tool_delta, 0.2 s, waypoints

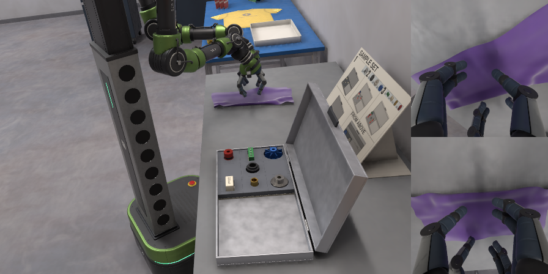R 114 718 1477, 0 100 0, -100 0 9, 44, tips 0 -31 145, 12 30 146, -12 30 146. L 124 718 1578, 0 100 0, 82 0 -57, 44, tips 0 31 146, 12 -30 147, -12 -30 147. Base. Camera 778, -6 53 85, 99 12 0

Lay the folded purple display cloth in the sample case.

R504499531500500501501t500500500i500500500m500500500 L498503531500500501501t500500500i500500500m500500500 B500500500
